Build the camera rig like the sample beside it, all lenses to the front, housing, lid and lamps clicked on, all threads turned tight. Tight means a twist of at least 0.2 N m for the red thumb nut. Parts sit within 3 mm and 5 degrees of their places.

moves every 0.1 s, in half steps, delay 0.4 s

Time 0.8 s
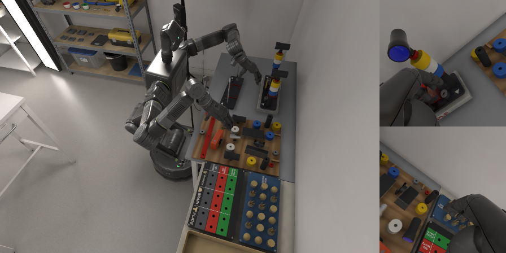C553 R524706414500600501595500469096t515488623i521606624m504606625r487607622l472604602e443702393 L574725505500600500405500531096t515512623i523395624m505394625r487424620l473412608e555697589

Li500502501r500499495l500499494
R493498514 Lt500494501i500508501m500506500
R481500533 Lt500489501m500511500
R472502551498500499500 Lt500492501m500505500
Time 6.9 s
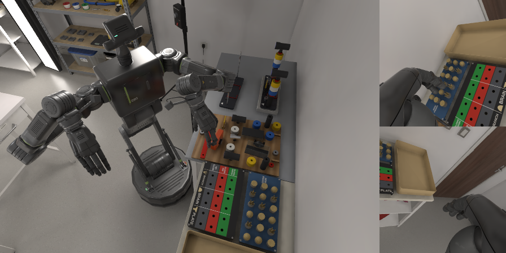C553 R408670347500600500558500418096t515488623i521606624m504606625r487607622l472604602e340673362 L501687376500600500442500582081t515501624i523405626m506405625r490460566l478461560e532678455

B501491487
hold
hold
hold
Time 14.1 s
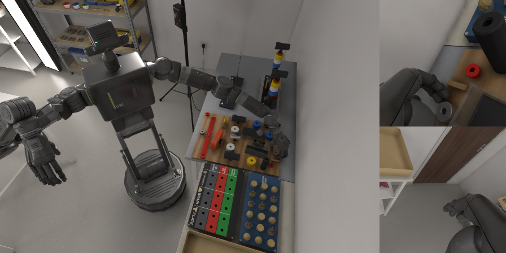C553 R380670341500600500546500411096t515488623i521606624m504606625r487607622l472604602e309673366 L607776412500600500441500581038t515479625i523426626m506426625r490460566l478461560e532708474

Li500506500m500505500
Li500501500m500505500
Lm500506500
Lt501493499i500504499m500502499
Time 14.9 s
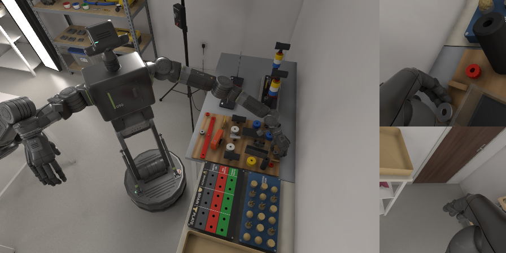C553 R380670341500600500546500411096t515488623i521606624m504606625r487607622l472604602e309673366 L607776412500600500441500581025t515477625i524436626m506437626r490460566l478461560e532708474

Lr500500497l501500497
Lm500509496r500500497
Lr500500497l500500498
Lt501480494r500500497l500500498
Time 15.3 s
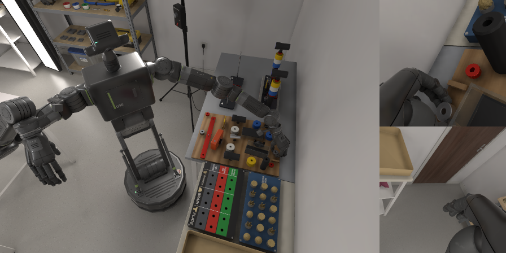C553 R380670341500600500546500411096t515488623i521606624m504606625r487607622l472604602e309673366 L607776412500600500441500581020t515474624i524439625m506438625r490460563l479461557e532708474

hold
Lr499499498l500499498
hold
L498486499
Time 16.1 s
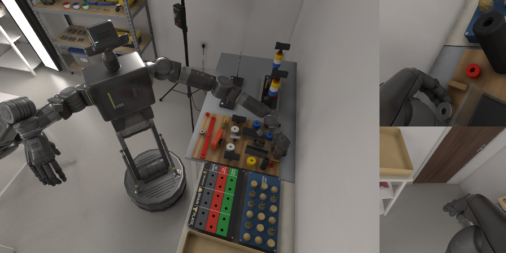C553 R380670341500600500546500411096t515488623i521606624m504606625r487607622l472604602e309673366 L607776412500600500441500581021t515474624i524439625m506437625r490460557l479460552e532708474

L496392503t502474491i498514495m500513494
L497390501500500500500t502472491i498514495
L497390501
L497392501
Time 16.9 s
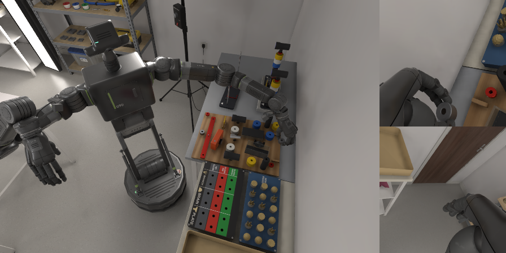C553 R380670341500600500546500411096t515488623i521606624m504606625r487607622l472604602e309673366 L607744412500600500441500581020t514474624i524440625m507437625r490458556l478459551e536694484

L497392501t504472490e502454479
L496394498
L496396500
L496414500
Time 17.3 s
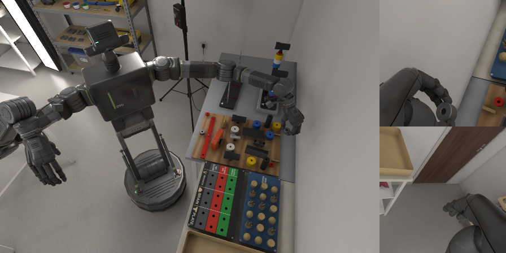C553 R380670341500600500546500411096t515488623i521606624m504606625r487607622l472604602e309673366 L607722412500600500441500581020t514474624i524440625m507437625r490458556l478459551e537687483

L497434501
L497458501
hold
hold
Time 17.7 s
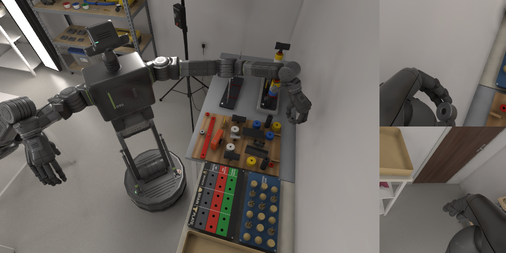C553 R380670341500600500546500411096t515488623i521606624m504606625r487607622l472604602e309673366 L607700412500600500441500581020t515474624i524439625m507437625r490458556l478459551e537677478

hold
L497496501
B500500503
B500500513
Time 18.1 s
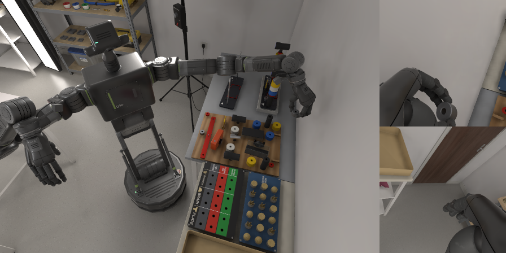C553 R380670340500600500546500411096t515488623i521606624m504606625r487607622l472604602e309673366 L607691412500600500441500581020t515474624i524439625m507437625r490458556l478459551e536672473

B501500528
B501500543
B501500556
B501501564
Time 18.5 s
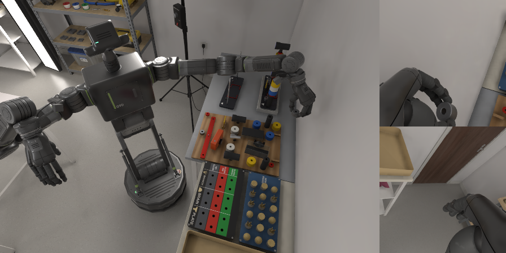C553 R381670340500600500546500411096t515488623i521606624m504606625r487607622l472604602e309673365 L608691413500600500441500581020t515474624i524439625m507437625r490458556l478459551e536672474

B502501571
B502501575
B501500577
B501500574
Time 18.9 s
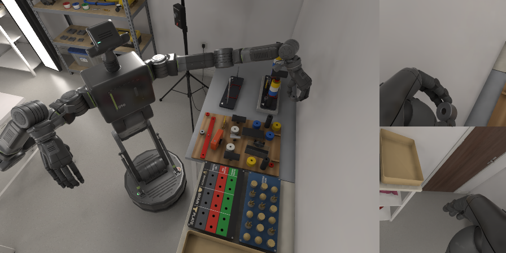C553 R397670338500600500558500418096t515488623i521606624m504606625r487607622l472604602e321673355 L612691441500600500431500572020t515474624i524439625m507437625r490458556l478459551e534672488

B501500567
B501501558
B501501546
B501500533
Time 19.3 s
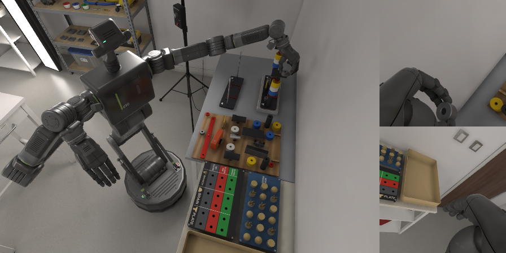C553 R425670339500600500574500433096t515488623i521606624m504606625r487607622l472604602e346673339 L612691486500600500417500555020t515474624i524439625m507437625r490458556l478459551e525672515

B501500518
hold
hold
hold
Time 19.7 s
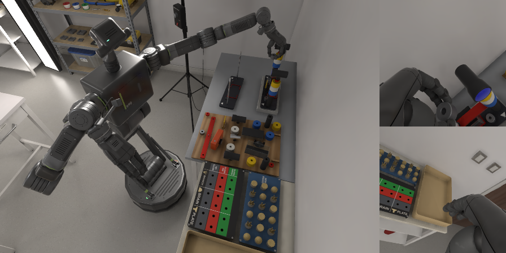C553 R444670344500600500584500445096t515488623i521606624m504606625r487607622l472604602e368673331 L606691518500600500409500541020t515474624i524439625m507437625r490458556l478459551e514672535

hold
R497498501
hold
hold
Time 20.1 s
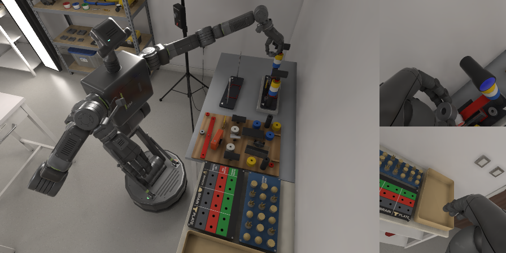C553 R446670344500600500585500447096t515488623i521606624m504606625r487607622l472604602e372673329 L605691522500600500408500540020t515474624i524439625m507437625r490458556l478459551e512672538

hold
L480506499500496500500
L462518499500490500500
L441532502500482500500
L427542499500478500500
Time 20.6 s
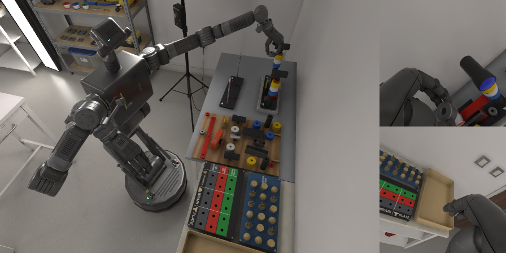C553 R446670344500600500585500447096t515488623i521606624m504606625r487607622l472604602e372673329 L605691522500600500408500540020t515474624i524439625m507437625r490458556l478459551e512672538

L419550498500478500500
L417554497500478500500
L418562495499478502500t504473490i497515494
L424566496499478502500
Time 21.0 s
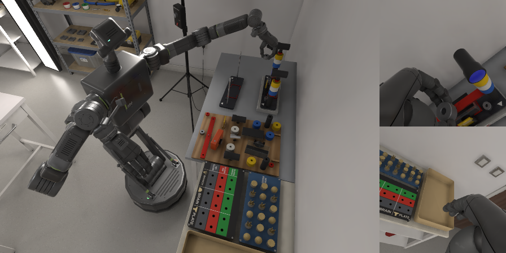C553 R446670344500600500585500447096t515488623i521606624m504606625r487607622l472604602e372673329 L596696522500600500405500531020t515474624i524439625m507437625r490458556l478459551e507678549

L430574497499480502500
L436580498499482502500
L444584497499484502500
L446588496500484500500
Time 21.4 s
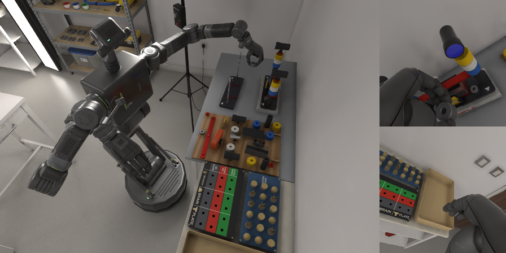C553 R446670344500600500585500447096t515488623i521606624m504606625r487607622l472604602e372673329 L580709521500600500401500516020t515474624i525439625m507437625r490458556l478459551e494682565

L448588497500484500500
L448588497500484500500
L448590497500486500500
L450590498500486500500
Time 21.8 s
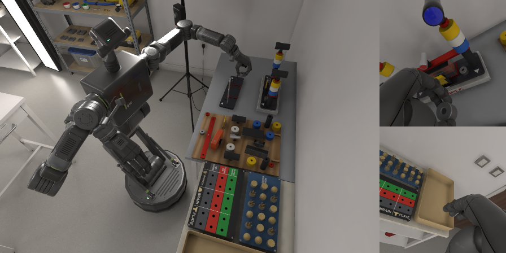C553 R446670344500600500585500447096t515488623i521606624m504606625r487607622l472604602e372673329 L567727521500600500400500502020t516474624i525439625m507437625r490458556l478459551e484680573

L452590498499486502500
L456588498499486502500
L472574497
L487556498500496500500
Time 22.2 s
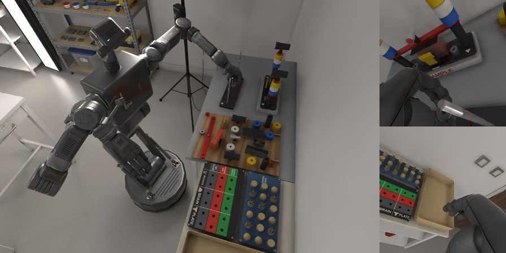C553 R446670344500600500585500447096t515488623i521606624m504606625r487607622l472604602e372673329 L556746521500600500400500492020t516474624i525439625m507437625r490458556l478459551e480679576

L496532500
hold
hold
hold
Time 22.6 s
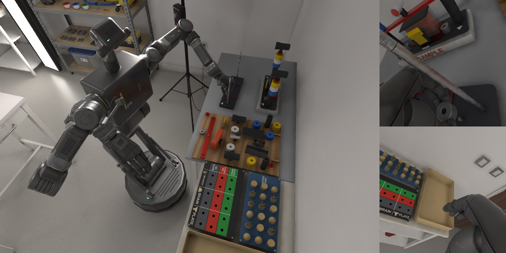C553 R446670344500600500585500447096t515488623i521606624m504606625r487607622l472604602e372673329 L549764520500600500401500484020t516474624i525439625m507437625r490458556l478459551e481681575

hold
hold
L501496498
hold
L501498498
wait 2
L496506498497500496500
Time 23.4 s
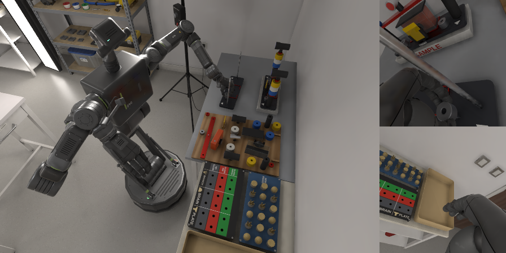C553 R446670344500600500585500447096t515488623i521606624m504606625r487607622l472604602e372673329 L549766520500600500401500483020t516474624i525439625m507437625r490458556l478459551e483682574

L496514500496500496500
L496516500
L498514499
L499514497
L498512499
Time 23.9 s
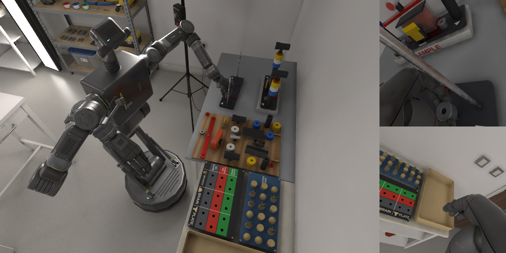C553 R446670344500600500585500447096t515488623i521606624m504606625r487607622l472604602e372673329 L548768520501600499401501483020t516474624i525439625m507437625r490458556l478459551e483682574

L498506499
hold
hold
L500504500
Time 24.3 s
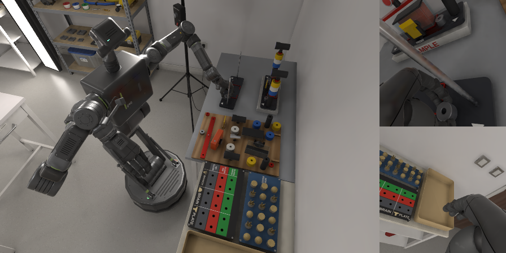C553 R446670344500600500585500447096t515488623i521606624m504606625r487607622l472604602e372673329 L548771520501600498401501483020t516474624i525440625m507438625r490458556l478459551e483683573

L500510500
L498512499
L499510497
hold
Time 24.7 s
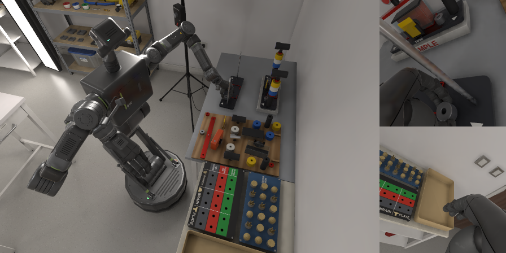C553 R446670344500600500585500447096t515488623i521606624m504606625r487607622l472604602e372673329 L548772520501600498401501483020t516474624i525440625m507437625r490458556l478459551e484683573

hold
L500500500
hold
Lt502479494i497511496m499510496
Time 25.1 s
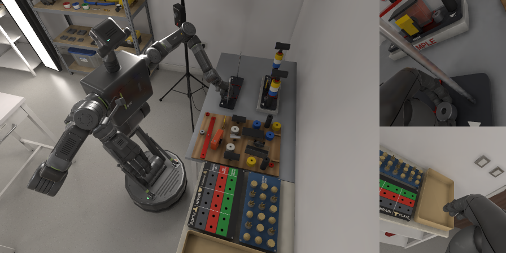C553 R446670344500600500585500447096t515488623i521606624m504606625r487607622l472604602e372673329 L548775520502600498401501483020t516474624i525440625m507438625r490458556l478459551e485684572

Lt501493499i499504499m500503499
Lt500501500i500499500m500499500
Lt500501500m500499500
Lt500501500i500498500m500498500
Lt500502500i500498500m500498500
Lt500505500i500493500m500494500r500501501l500501501
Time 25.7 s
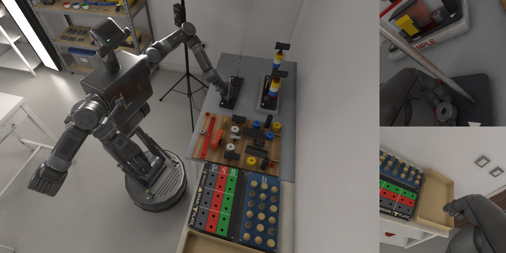C553 R446670344500600500585500447096t515488623i521606624m504606625r487607622l472604602e372673329 L548774520501600498401501483022t516475624i524439625m507437625r490458556l478459551e485684572

Lt500508500i500489500m500491500r500503503l501503503
Lt500508500i499491500r500502506l501502505
hold
Lt499502500m499496501r500500503
Lt500497500r500500502l500500502
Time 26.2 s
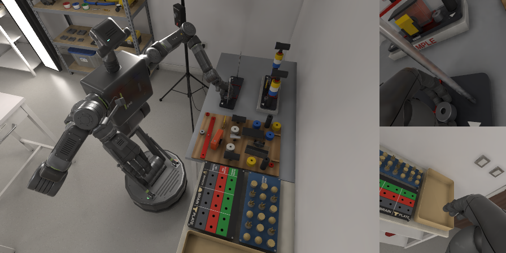C553 R446670344500600500585500447096t515488623i521606624m504606625r487607622l472604602e372673329 L548775520501600498401501483029t516478624i525435625m507433625r490458556l478459551e485684572

Lt500496500m499496501r500500502
Lr500500502l500500502
Lm500496500r500500502
Lm500495500r500500502l501500502
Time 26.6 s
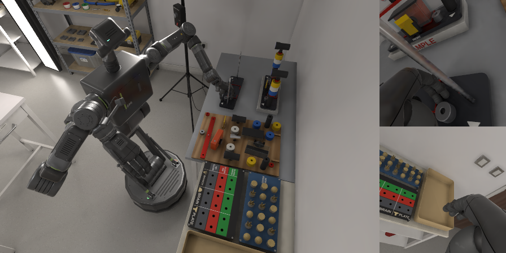C553 R446670344500600500585500447096t515488623i521606624m504606625r487607622l472604602e372673329 L548775520501600498401501484043t515485624i524426625m507428625r490460562l479461556e485685572

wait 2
L501476503t499499500m499496501
L501448503t499502500i500497500m499492501
L500418500t500502500m500496501
L499400497m501500500
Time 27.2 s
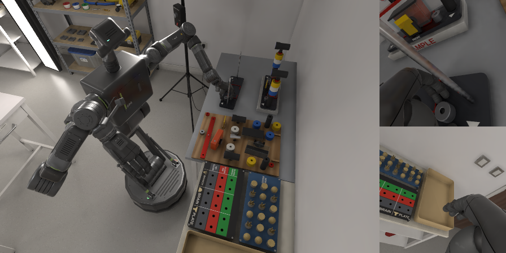C553 R446670344500600500585500447096t515488623i521606624m504606625r487607622l472604602e372673329 L548775520501600498401501484040t515481624i524426625m506426624r490460566l479461559e485685572

L498388499t500501500m501503500e464478523
L498384499t500501500
L499386497
L501384498
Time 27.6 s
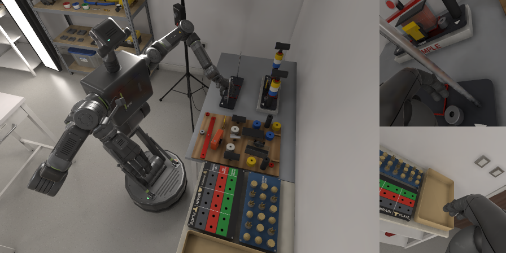C553 R446670344500600500585500447096t515488623i521606624m504606625r487607622l472604602e372673329 L548766520502600498401501483046t515482624i524424625m506420626r490460566l479461559e482681575

L499386497
L496390494499504502500
L489398481499512502500
L482414469500522500500
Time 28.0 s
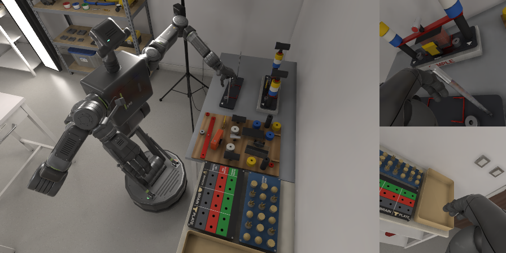C553 R446670344500600500585500447096t515488623i521606624m504606625r487607622l472604602e372673329 L548742520502600498401501483045t515483624i524423625m507423626r490460566l479461559e475677578

L474442454500532500500
L468466444502540501500
L464484438502544501500
L462492437500546500500
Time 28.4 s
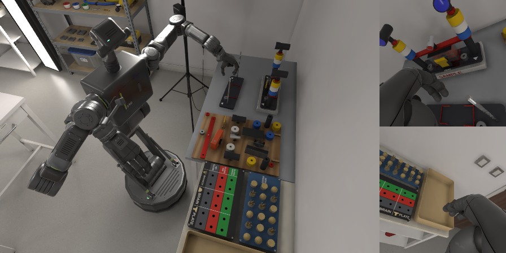C553 R446670344500600500585500447096t515488623i521606624m504606625r487607622l472604602e372673329 L547719519501600497401501487046t515484624i524423625m507423626r490460566l479461559e473676579

L461496434500546500500
L460498436500546500500
L462500437500544500500
L464504438500544500500
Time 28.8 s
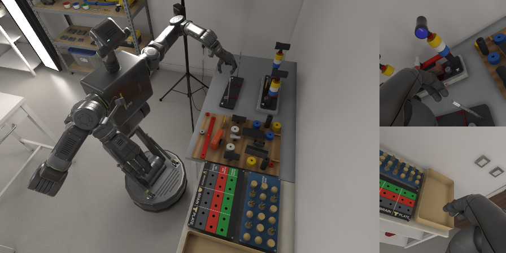C553 R446670344500600500585500447096t515488623i521606624m504606625r487607622l472604602e372673329 L541710508500600498401501514046t515484624i524423625m507423626r490460566l479461559e474676578

L464514438500544500500
L463526439500544500500
L464538442500542500500
L466548443500542500500
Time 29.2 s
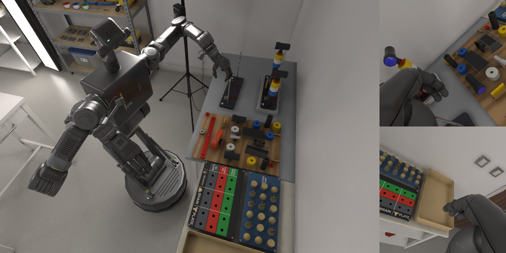C553 R446670344500600500585500447096t515488623i521606624m504606625r487607622l472604602e372673329 L532710495500600499411501546046t515484624i524423625m507423626r490460566l479461559e477677577

L467556446500540500500
L468560448500538500500
L468564448500538500500
L469562449500536500500e537518469
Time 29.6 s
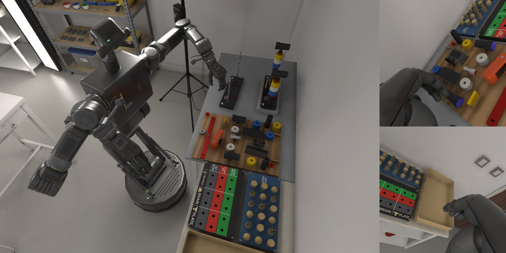C553 R446670344500600500585500447096t515488623i521606624m504606625r487607622l472604602e372673329 L525715482500600499430501571046t515484624i524423625m507423626r490460566l479461559e483679574

L468564446500536500500
L470562447498536499500
L468566448500538500500
L468564451500536500500
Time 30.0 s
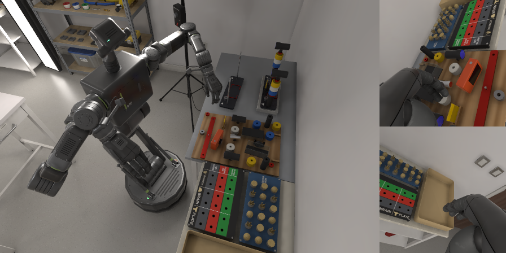C553 R446670344500600500585500447096t515488623i521606624m504606625r487607622l472604602e372673329 L518728471500600500453500588046t515484624i524423625m507423626r490460566l479461559e489684569

L469566454500534500500
L473570460500530500500
L484568474498518499500
L494560490498508499500
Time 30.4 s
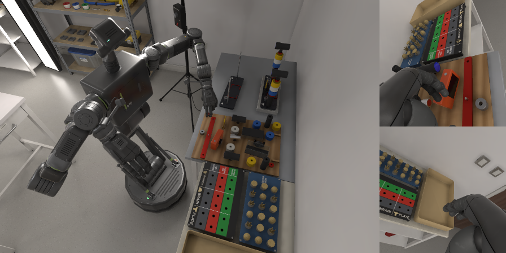C553 R446670344500600500585500447096t515488623i521606624m504606625r487607622l472604602e372673329 L511742460500600500478500598046t515484624i524423625m507423626r490460566l479461559e497689561

L498536499
L497512501
hold
hold
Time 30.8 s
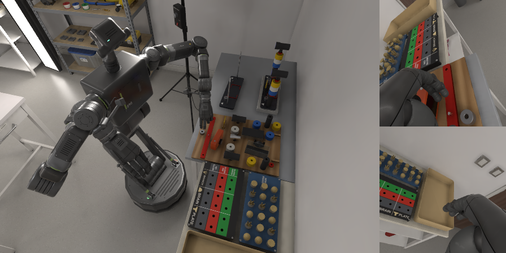C553 R446670344500600500585500447096t515488623i521606624m504606625r487607622l472604602e372673329 L506756451500600500499500600046t515484624i524423625m507423626r490460566l479461559e503697553

hold
hold
hold
L501498503
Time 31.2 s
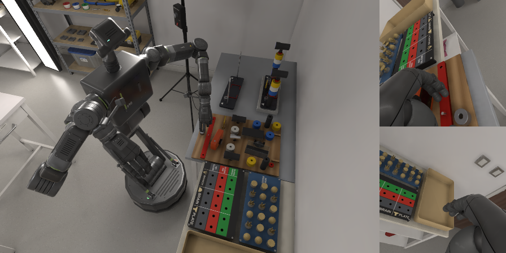C553 R446670344500600500585500447096t515488623i521606624m504606625r487607622l472604602e372673329 L506761451500600499500501600046t515484624i524423625m507423626r490460566l479461559e502699552

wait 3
L498512499
L498526499
L498538499
L498542499503500499500
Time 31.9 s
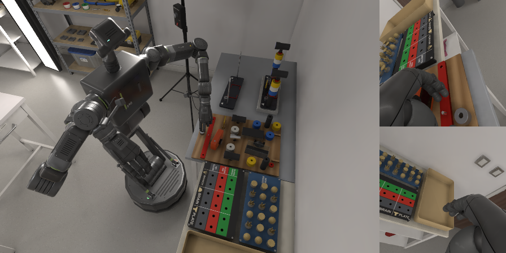C553 R446670344500600500585500447096t515488623i521606624m504606625r487607622l472604602e372673329 L506761452500600499500501600046t515484624i524423625m507423626r490460566l479461559e502699552

L498546499
L498540499
L499532502
L500522500
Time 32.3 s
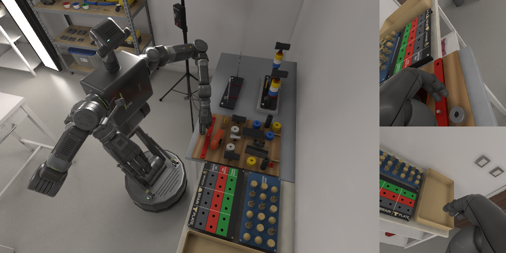C553 R446670344500600500585500447096t515488623i521606624m504606625r487607622l472604602e372673329 L506767451500600500500500600046t515484624i524423625m507423626r490460566l479461559e502701551

L498512499
hold
hold
hold
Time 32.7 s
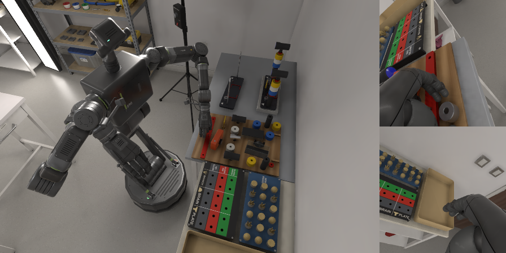C553 R446670344500600500585500447096t515488623i521606624m504606625r487607622l472604602e372673329 L506775451500600501500499600046t515484624i524423625m507423626r490460566l479461559e502705550

Lt500495500i500505500m500506500
hold
Lt500495500i500505500m500506500
Lt500496500i500505500m500506500
Lt500496500i500505500m500506500
Lt500496500i500505500m500506500
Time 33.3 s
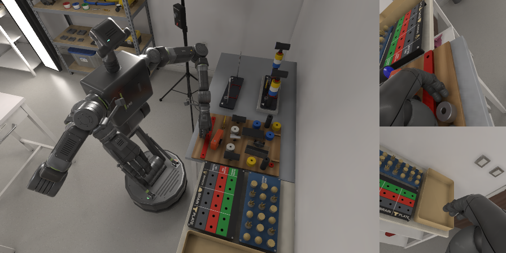C553 R446670344500600500585500447096t515488623i521606624m504606625r487607622l472604602e372673329 L505776451500600501500499600043t515483624i524424625m507424626r490460566l479461559e502706549

Lt500496500i500505500m500506500
Lt500496500i500505500m500506500
Lt500501500i500506500m500501499
Lt500498500i500501500m500503499
